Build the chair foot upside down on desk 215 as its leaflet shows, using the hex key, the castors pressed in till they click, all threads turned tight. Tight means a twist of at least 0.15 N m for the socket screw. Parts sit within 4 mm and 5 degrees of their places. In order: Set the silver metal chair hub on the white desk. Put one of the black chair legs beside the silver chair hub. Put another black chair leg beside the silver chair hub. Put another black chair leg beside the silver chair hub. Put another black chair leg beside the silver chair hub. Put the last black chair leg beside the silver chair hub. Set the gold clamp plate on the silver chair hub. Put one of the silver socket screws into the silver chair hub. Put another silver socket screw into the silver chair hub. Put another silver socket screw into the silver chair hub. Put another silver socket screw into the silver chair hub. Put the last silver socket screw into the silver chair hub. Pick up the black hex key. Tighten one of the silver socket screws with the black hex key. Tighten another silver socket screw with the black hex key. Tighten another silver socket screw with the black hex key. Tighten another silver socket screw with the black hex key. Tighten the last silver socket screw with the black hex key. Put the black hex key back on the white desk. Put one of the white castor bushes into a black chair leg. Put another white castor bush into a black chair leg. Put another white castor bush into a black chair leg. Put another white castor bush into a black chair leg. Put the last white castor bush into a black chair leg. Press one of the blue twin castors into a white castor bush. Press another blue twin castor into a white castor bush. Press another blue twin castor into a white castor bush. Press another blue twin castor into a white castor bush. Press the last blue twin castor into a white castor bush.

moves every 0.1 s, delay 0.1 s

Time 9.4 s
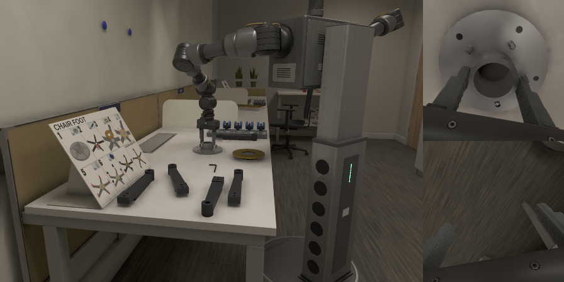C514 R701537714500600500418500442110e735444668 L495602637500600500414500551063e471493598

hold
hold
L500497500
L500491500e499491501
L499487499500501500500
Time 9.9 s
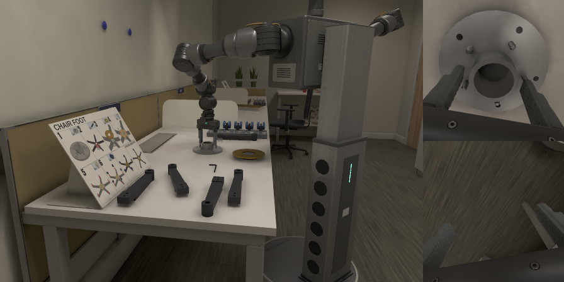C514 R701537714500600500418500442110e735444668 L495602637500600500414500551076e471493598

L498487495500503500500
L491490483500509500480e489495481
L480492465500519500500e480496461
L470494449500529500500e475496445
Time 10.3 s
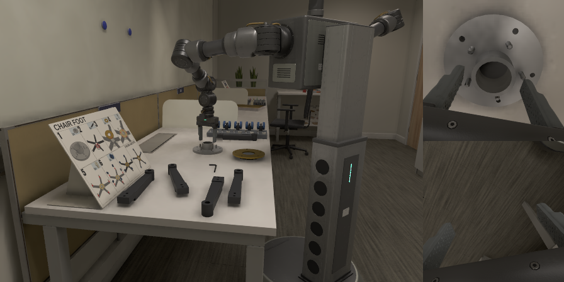C514 R702537714500600500418500442110e735444668 L495597635500600500417500555076e469489595

L466497439500534499500e475498433
L468499435500536499500e480501430
L471501433500537500500e485503426
L474501432500538500500e490500425
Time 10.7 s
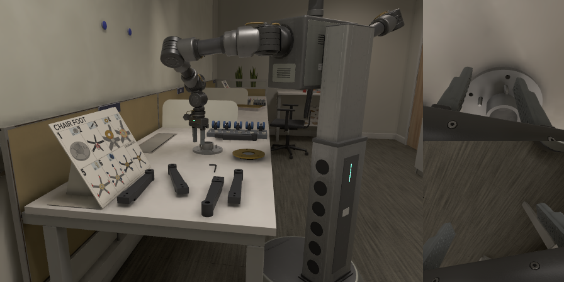C514 R701536714500600500418500442110e735444668 L483596614500600500445500583056e460488572

L476501431500538500500e496501423
L479501430500538500500e502500424
L481501429500538501500
L485501428500538500500
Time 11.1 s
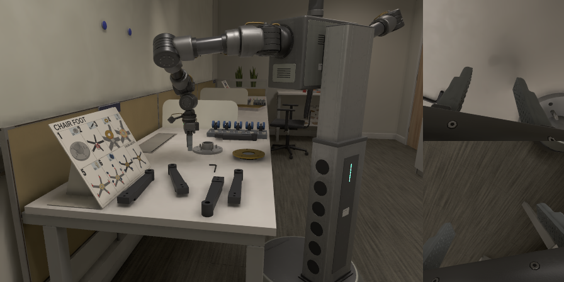C514 R701537714500600500418500442110e735444668 L473596589500600500491500600056e457488543

L488501428500538500500
L491501427499538500500
L493500428500537501500
L495501427500537500500
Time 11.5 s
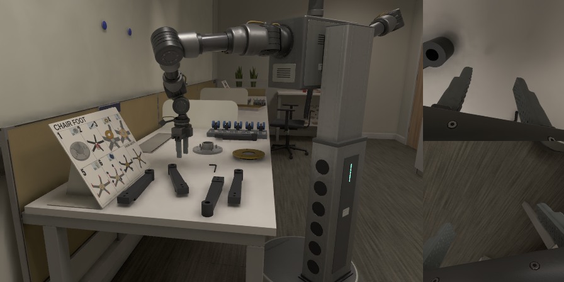C514 R701537714500600500418500442110e735444668 L468597562500600500539500592056e463486516

L498501428500536500500
L501501427500537500500
L505500428500536500500
L506500432500533500500
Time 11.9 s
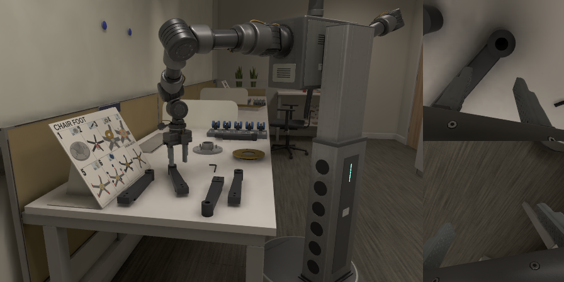C514 R701536714500600500418500442110e735444668 L467597534500600500577500564056e476482493

L507500440500529500500
L505500456500522501500
L503500477
L501500493500504500500
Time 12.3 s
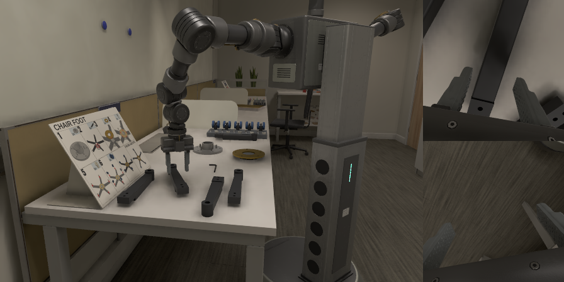C514 R701537714500600500418500442110e735444668 L469597511500600500595500531056e488477480

hold
hold
L500508501
L500517501
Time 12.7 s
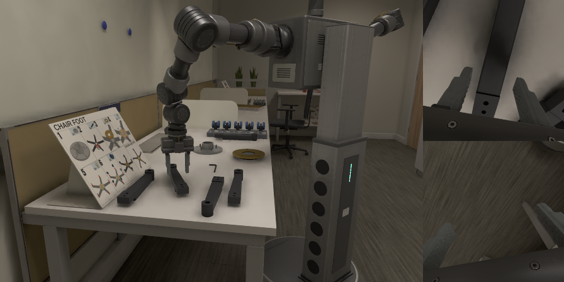C514 R701537714500600500418500442110e735444668 L470597510500600500596500527056e489477479

L500528501e476508522
L500532500e471509529
L500525500e476507525
L500513500
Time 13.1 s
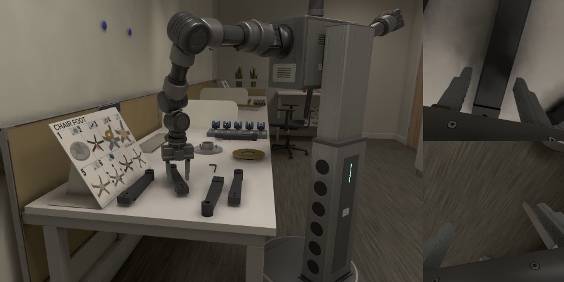C514 R701536714500600500418500442110e735444668 L470606510500600500596500527056e481479486

hold
hold
hold
L500500500500500500460
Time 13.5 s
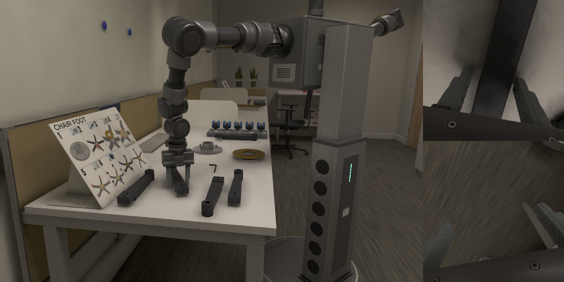C514 R701537714500600500418500442110e735444668 L470609510500600500596500527056e478481490

L500500500500500500460
L500500500500500500460
L500500500500500500460
L500500500500500500463
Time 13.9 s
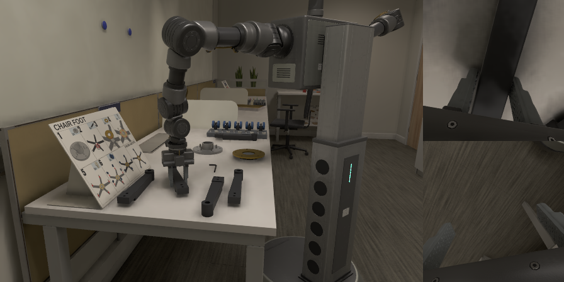C514 R701537714500600500418500442110e735444668 L470609510500600500596500527037e478480490

hold
hold
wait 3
L500496500
L500493501
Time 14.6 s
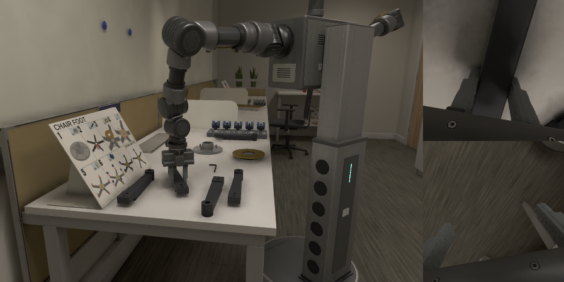C514 R701537714500600500418500442110e735444668 L470609510500600500596500527037e478481490

L499489507500499500500e502493497
L499487518500497500500
L497485539500492499500
L495487559499489498500
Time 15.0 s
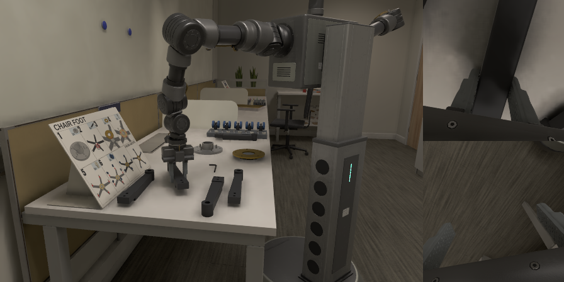C514 R701536714500600500418500442110e735444668 L469605514500600500595500530037e479479489

L494489573499486498500
L494491577499486498500
L495492577499485499500
L497492577499485498500
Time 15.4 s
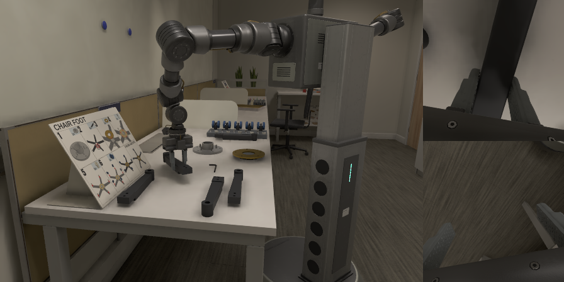C514 R701537714500600500418500442110e735444668 L467602540503600498588498547037e471483499

L498492577498485498500
L499492577498485498500
L499493577498485499500
L500493576499485499500
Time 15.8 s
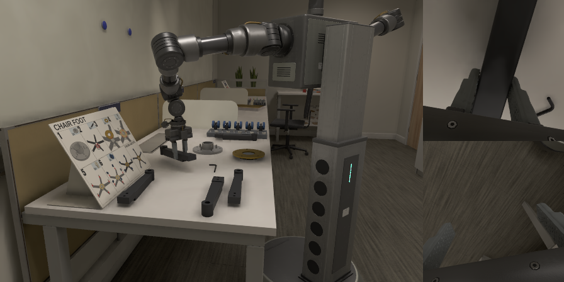C514 R701536714500600500418500442110e735444668 L467599569507600496577497564037e462490521

L501493576499486499500
L502492576498486499500
L503492577498485499500
L503492575498485500500e504503572
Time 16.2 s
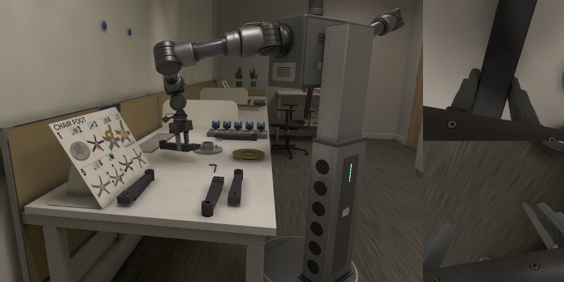C514 R701536714500600500418500442110e735444668 L467597597509599495563498577037e458495547

L503493568498487500500e507499566
L503493556499490500500
L502495534500494500500
L501497514
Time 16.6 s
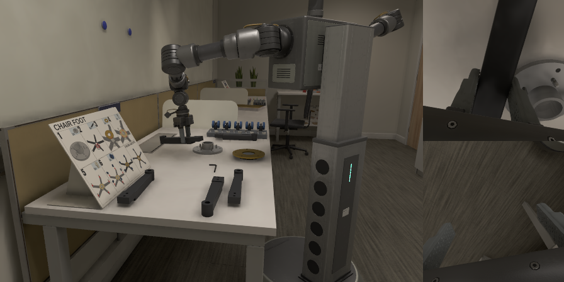C514 R701537714500600500418500442110e735444668 L468594622511599494550500587037e461495572

hold
hold
hold
L500500514501500502500
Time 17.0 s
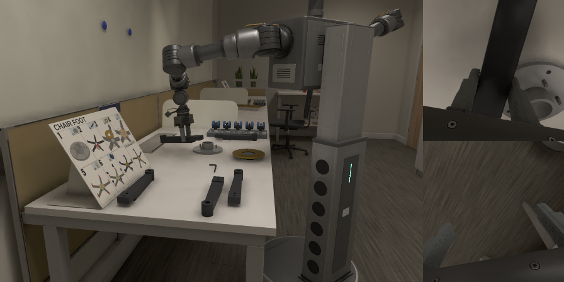C514 R701536714500600500418500442110e735444668 L468594623511599494549499587037e461496575

L499501529501500504500
L499502545502500505500
L498503552503500506500
L498505554504500506500
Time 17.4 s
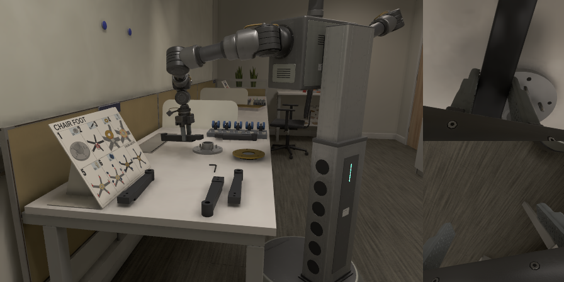C514 R701536714500600500418500442110e735444668 L468595635507600496549500587037e464497583

L498507548504500506500
L499512534503500505500
L499516520
L499516508
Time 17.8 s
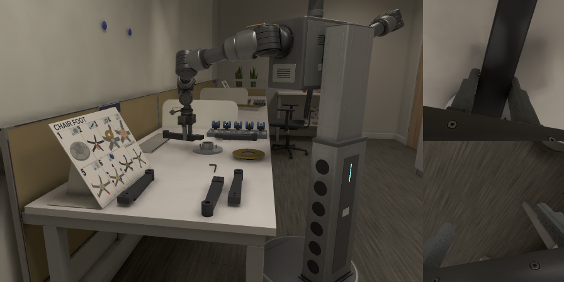C514 R701537714500600500418500442110e735444668 L468599652501600500549500587037e472499598

L499512502
L500510500
L500510499
L500511500
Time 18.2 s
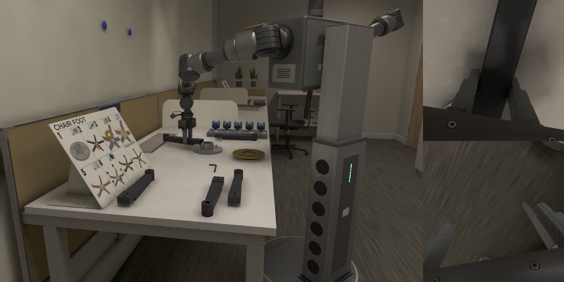C514 R701537714500600500418500442110e735444668 L468604653501600500549500587037e475503601

L500512500
L500510500
L500507500
hold
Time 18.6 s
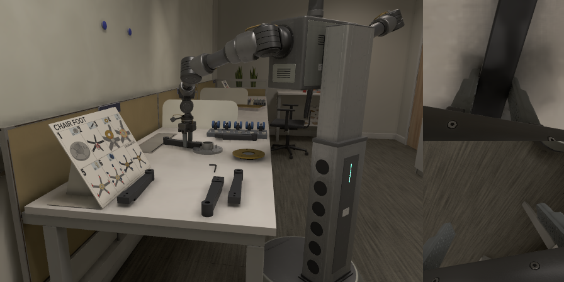C514 R701537714500600500418500442110e735444668 L468609653500600500549500587037e477506602

L500501500
L500500500500500500500
hold
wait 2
L500501499500500499513
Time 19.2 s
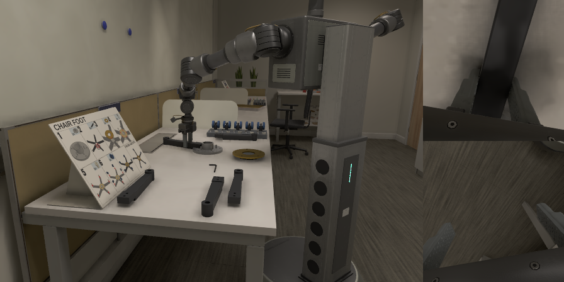C514 R701537714500600500418500442110e735444668 L468609653500600500549500587037e477507602

hold
hold
L500500500
L500492500
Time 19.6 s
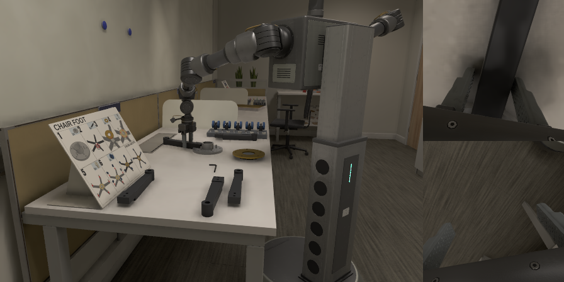C514 R701537714500600500418500442110e735444668 L467609653500600500549500587050e477507602

L500478500
L499466497500501500500
L498461489499502500500
L494464473499506500506
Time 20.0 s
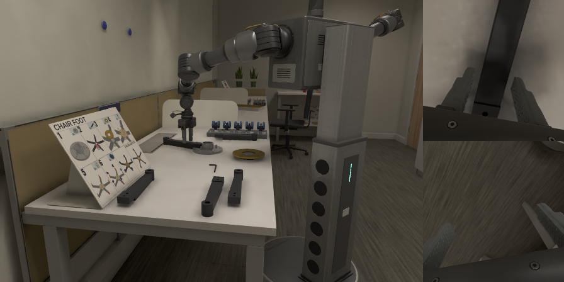C514 R701537714500600500418500442110e735444668 L467601652500600500549500587050e474503600

L489473451500510500500e469474450
L486484434500514500500
L485493424500516499500
L485497423500517499500
